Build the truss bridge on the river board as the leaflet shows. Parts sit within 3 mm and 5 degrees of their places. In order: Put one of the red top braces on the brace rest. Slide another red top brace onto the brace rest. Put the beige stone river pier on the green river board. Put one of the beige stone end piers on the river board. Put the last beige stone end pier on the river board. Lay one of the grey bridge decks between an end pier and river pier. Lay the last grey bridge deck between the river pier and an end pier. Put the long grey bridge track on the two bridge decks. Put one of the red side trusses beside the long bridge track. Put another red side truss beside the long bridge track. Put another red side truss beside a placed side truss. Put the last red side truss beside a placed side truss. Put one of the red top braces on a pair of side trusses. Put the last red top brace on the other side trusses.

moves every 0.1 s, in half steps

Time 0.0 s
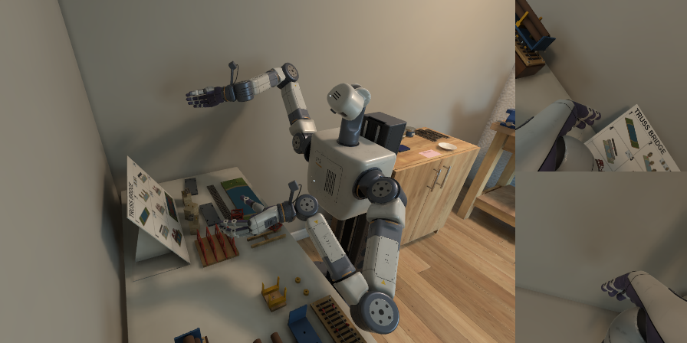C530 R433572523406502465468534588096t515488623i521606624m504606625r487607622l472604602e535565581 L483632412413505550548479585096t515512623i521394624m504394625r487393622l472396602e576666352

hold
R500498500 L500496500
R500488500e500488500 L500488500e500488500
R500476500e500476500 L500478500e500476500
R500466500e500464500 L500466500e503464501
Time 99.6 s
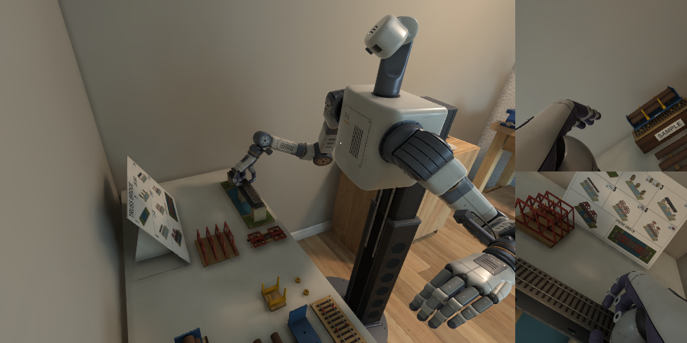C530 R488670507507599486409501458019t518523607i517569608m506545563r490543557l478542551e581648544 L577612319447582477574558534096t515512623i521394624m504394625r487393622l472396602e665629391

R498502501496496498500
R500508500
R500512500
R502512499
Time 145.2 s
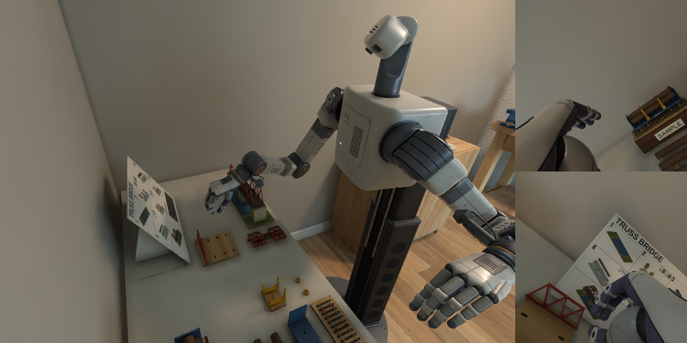C530 R462656442474596489413472459012t515533624i523560625m506561625r490540566l478539559e544649516 L577612319447582477575558534096t515512623i521394624m504394625r487393622l472396602e665629391

R447520431514500464500e389440439
R448524438513502470500e402434446
R452526444510502473500e429446440
R468526461506502483500
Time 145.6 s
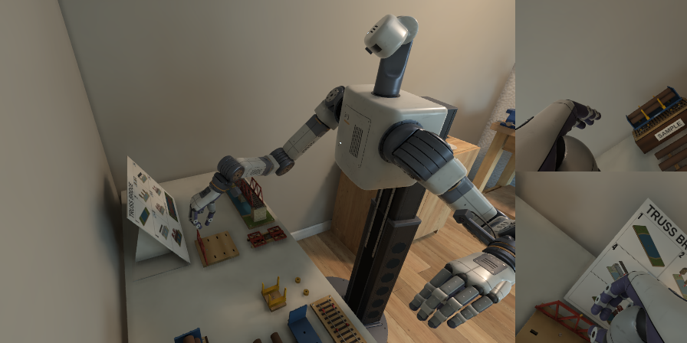C530 R452661429496600498409496458012t515533624i523560625m506561625r490540566l478539559e525638504 L577612319447582477575558534096t515512623i521394624m504394625r487393622l472396602e665629391

R483522478504500491500
R495512491
hold
hold
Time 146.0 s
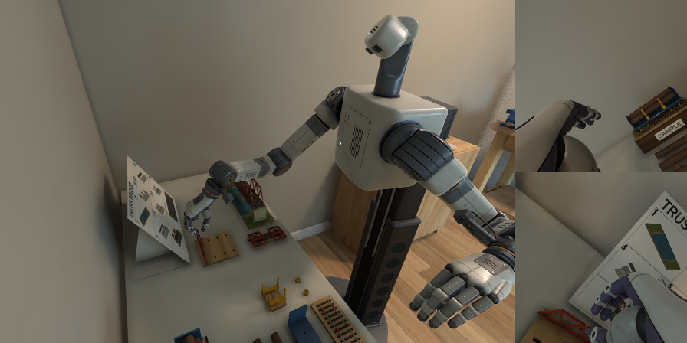C530 R450664426500600500409500458012t515533624i523560625m506561625r490540566l478539559e523636499 L578612319447582477574558534096t515512623i521394624m504394625r487393622l472396602e665629391

hold
R500502500
hold
hold
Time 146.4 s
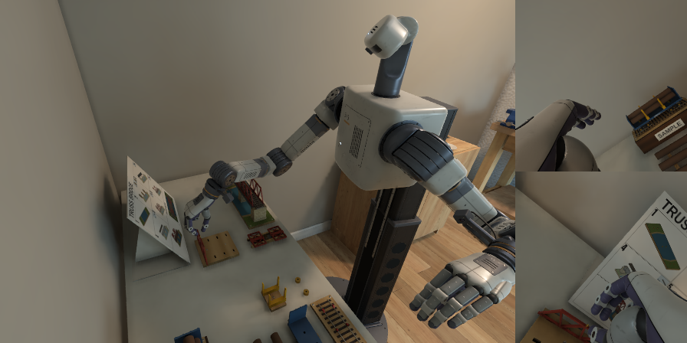C530 R450664426500600500409500458012t515533624i523560625m506561625r490540566l478539559e523636499 L577612319447582477574558534096t515512623i521394624m504394625r487393622l472396602e665629391

R501502502
hold
hold
hold
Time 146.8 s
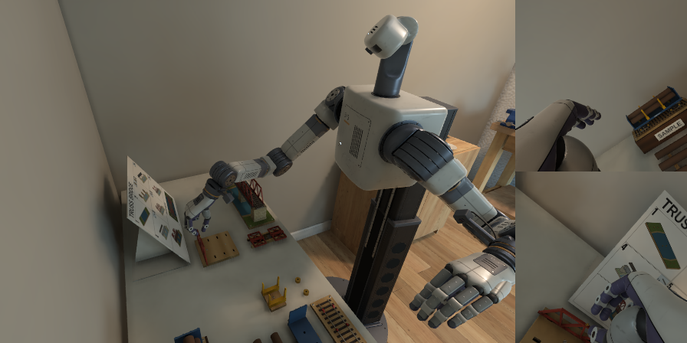C530 R450665427500600500409500458012t515533624i523560625m506561625r490540566l478539559e523636500 L577612319447582477574558534096t515512623i521394624m504394625r487393622l472396602e665629391

hold
hold
hold
hold
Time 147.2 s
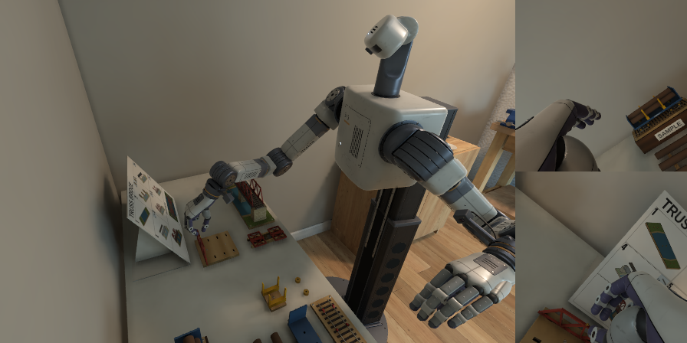C530 R450665427500600500409500458012t515533624i523560625m506561625r490540566l478539559e523636500 L577612319447582477574558534096t515512623i521394624m504394625r487393622l472396602e665629391

hold
hold
hold
hold
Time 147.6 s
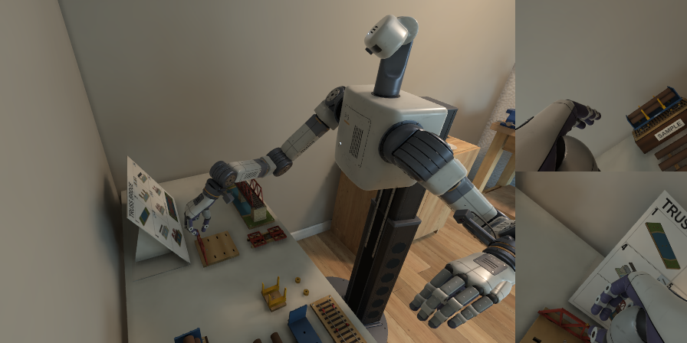C530 R450665427500600500409500458012t515533624i523560625m506561625r490540566l478539559e523636500 L577612319447582477574558534096t515512623i521394624m504394625r487393622l472396602e665629391

hold
hold
R500508500
R500518500
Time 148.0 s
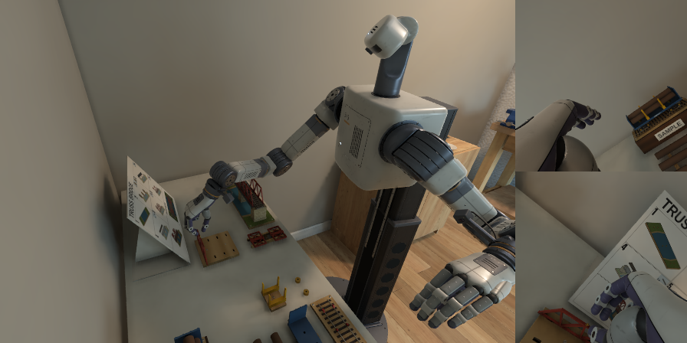C530 R450665427500600500409500458012t515533624i523560625m506561625r490540566l478539559e523636500 L577612319447582477574558534096t515512623i521394624m504394625r487393622l472396602e665629391

R500532500
R500538500
R500534500
R500522500
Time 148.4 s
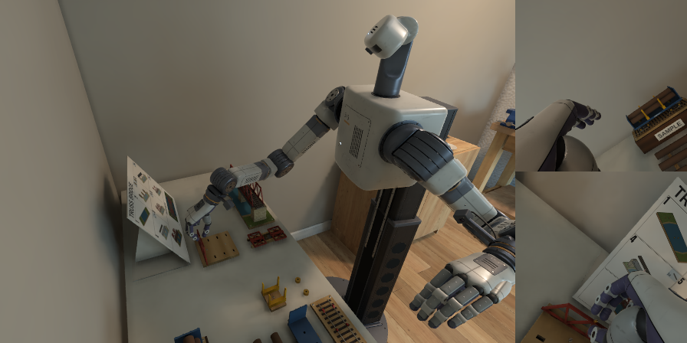C530 R450672427500600500409500458012t515533624i523560625m506561625r490540566l478539559e525638499 L577612319447582477574558534096t515512623i521394624m504394625r487393622l472396602e665629391

R500510500
hold
hold
hold
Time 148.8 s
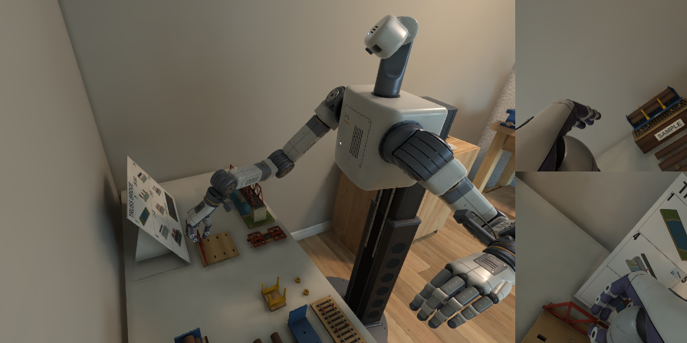C530 R450673427500600500409500458012t515533624i523560625m506561625r490540566l478539559e525638499 L577612319447582477574558534096t515512623i521394624m504394625r487393622l472396602e665629391

Rt500502500i499498500m499497499
hold
Rt500503500
Rt500503500i499497499m499497499
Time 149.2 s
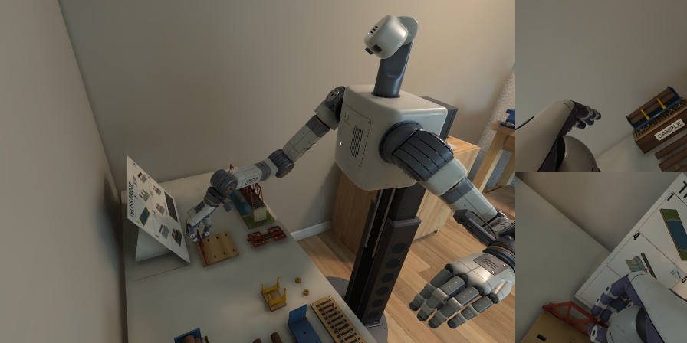C530 R450673427500600500409500458009t515535624i522559625m505558624r490540566l478539559e525638499 L577612319447582477574558534096t515512623i521394624m504394625r487393622l472396602e665629391

Rt501504500i499497499m500497499
Rt501504500i499497499
Rt501505499i500497499m500497498
Rt501506498
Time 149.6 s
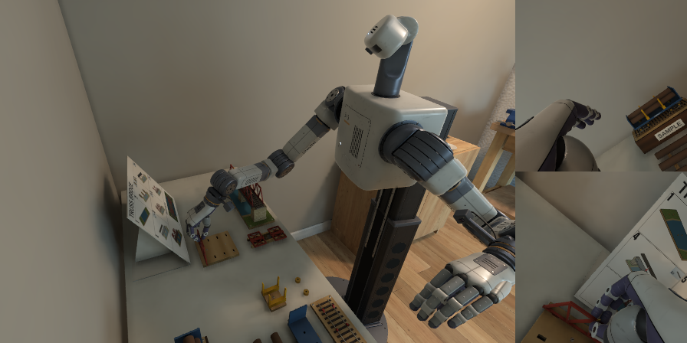C530 R450673427500600500409500458002t515538624i521556624m505555623r490540566l478539559e525638499 L577612319447582477574558534096t515512623i521394624m504394625r487393622l472396602e665629391

Rt501507498i500497499m500497498
Rt500507498
hold
Rt500507498i499497499
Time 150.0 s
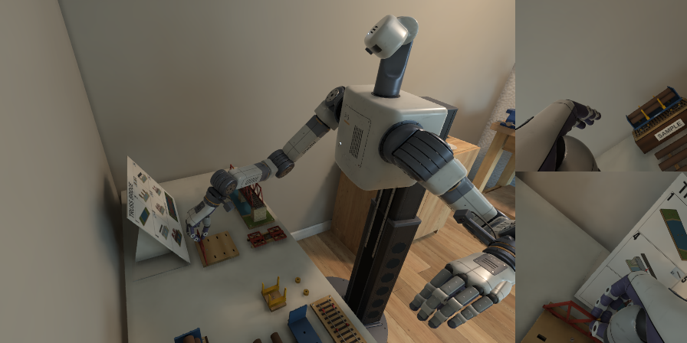C530 R450673427500600500409500458000t515540624i522555624m505555623r490540566l478539559e525638499 L577612319447582477574558534096t515512623i521394624m504394625r487393622l472396602e665629391

hold
R500498500
R500492500
R500486500
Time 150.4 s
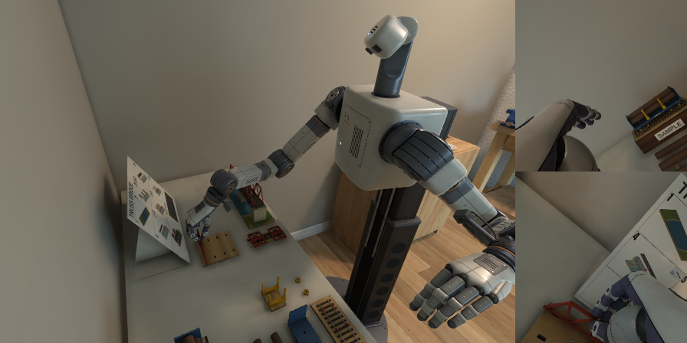C530 R450672427500600500409500458000t515540624i521555624m505555623r490540566l478539559e525638500 L577612319447582477574558534096t515512623i521394624m504394625r487393622l472396602e665629391

R500484500
R501478506
R504470516
R512456537e491490544
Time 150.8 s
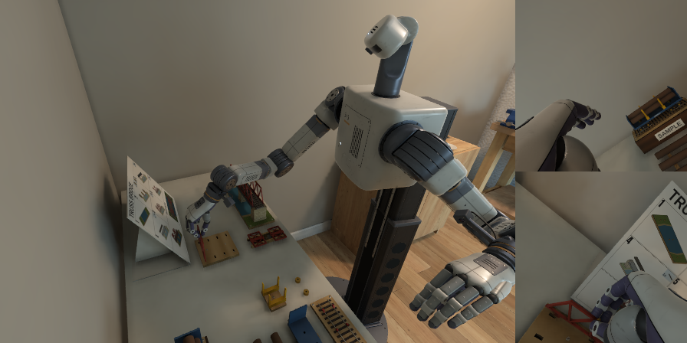C530 R451668428500600500409500458000t515540624i521556624m505555623r490540566l478539559e525637501 L577612319447582477574558534096t515512623i521394624m504394625r487393622l472396602e665629391

R521446562e487486574
R527440584e495488588
R533440594e508494586
R535440597e514494584
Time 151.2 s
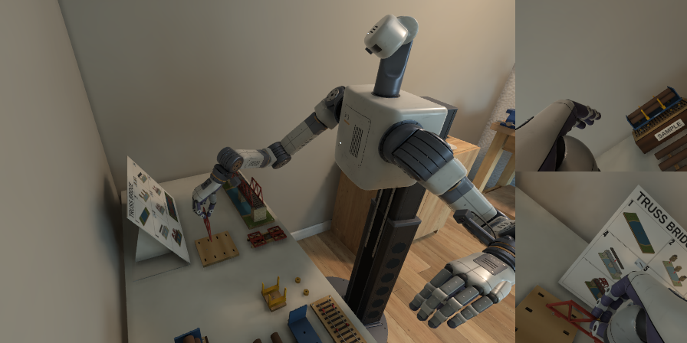C530 R456657443499600500409499459000t515540624i521556624m505555623r490540566l478539559e524635517 L577612320447582477574558534096t515512623i521394624m504394625r487393622l472396602e665629391

R535442597
R534444600
R534442603
R535444602
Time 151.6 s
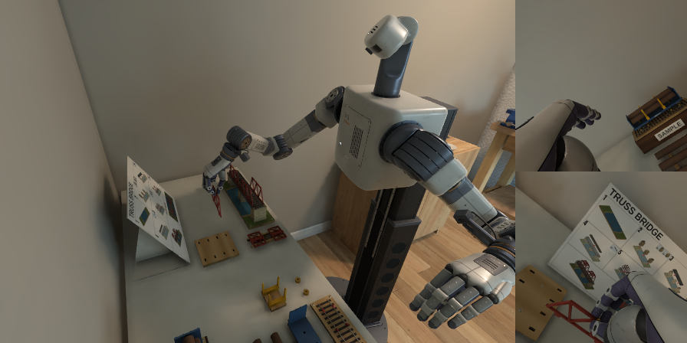C530 R463645463499600500409499459000t515540624i521556624m505555622r490540566l478539559e528633534 L577612319447582477574558534096t515512623i521394624m504394625r487393622l472396602e665629391

R534444600
R535448602
R535448605
R536452606
